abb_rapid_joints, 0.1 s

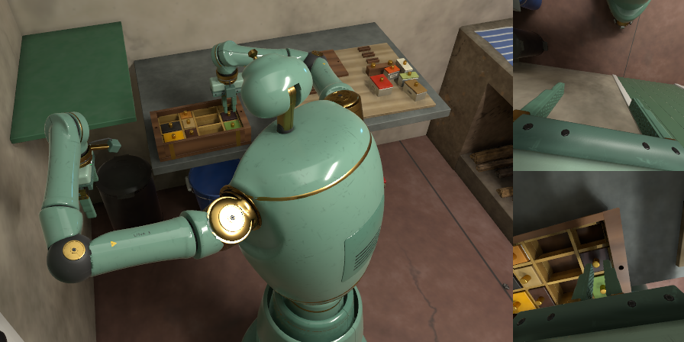R joints 88 46 -65 102 130 -133 -42, 535 -240 87, 0 0 -100, -59 -81 0, 18. L joints 138 68 -100 110 -120 133 -135, 455 348 228, 0 0 -100, -76 65 0, 110. Torso joints 202. Base. Camera -369 694 1124, 45 -53 -72, -77 -63 -2
T_ROB_R: MoveAbsJ [88.4,45.6,-64.9,102.2,130.0,-132.8,-42.4], vmax, fine, tool0;
T_ROB_R: g_MoveTo 17.7;
T_ROB_L: MoveAbsJ [137.6,67.5,-100.1,110.0,-119.9,132.7,-135.2], vmax, fine, tool0;
T_ROB_L: g_MoveTo 110.0;
Set_torso [202.2];
Set_base [0.0,0.0,0.0];

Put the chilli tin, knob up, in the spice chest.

T_ROB_R: MoveAbsJ [90.0,52.5,-64.5,106.7,134.4,-133.6,-43.1], vmax, fine, tool0;
Set_base [-0.1,0.1,0.0];
